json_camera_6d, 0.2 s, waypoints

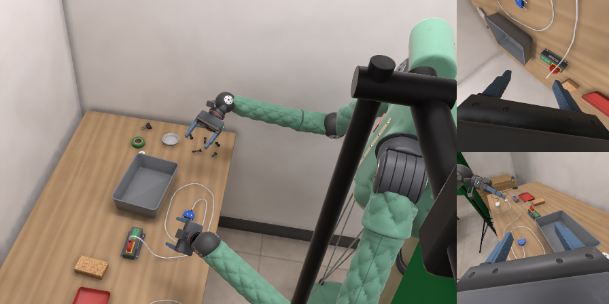R -127 -48 2028, -55 77 -32, -83 -49 25, 85. L -192 286 1789, -60 -8 80, -37 91 -19, 85. Camera 1675, 7 -70 -71
{"right": {"position": [-0.127, -0.048, 2.028], "rotation": [-0.033, -0.407, -0.913, -0.833, -0.494, 0.250], "gripper": 0.085}, "left": {"position": [-0.192, 0.286, 1.789], "rotation": [0.709, 0.413, 0.571, -0.375, 0.907, -0.191], "gripper": 0.085}}

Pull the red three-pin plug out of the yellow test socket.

{"right": {"position": [-0.124, -0.011, 2.037], "rotation": [-0.063, -0.370, -0.927, -0.847, -0.472, 0.246], "gripper": 0.085}, "left": {"position": [-0.207, 0.289, 1.809], "rotation": [0.555, 0.708, 0.438, -0.561, 0.707, -0.431], "gripper": 0.085}}
